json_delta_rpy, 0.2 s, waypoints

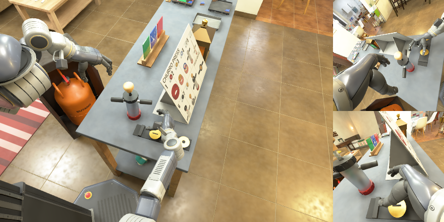R 424 251 64, -48 61 -63, 76 64 4, 86, tips 15 -4 124, 23 97 125, 6 97 125, -10 40 66, -22 39 60. L 239 373 300, 0 0 -100, -98 -19 0, 76, tips 15 -1 124, 24 -93 125, 7 -92 125, -10 -40 66, -21 -40 59. Base. Camera 309 -202 874, 19 50 -84, 95 -31 3

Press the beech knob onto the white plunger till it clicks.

{"done": true}
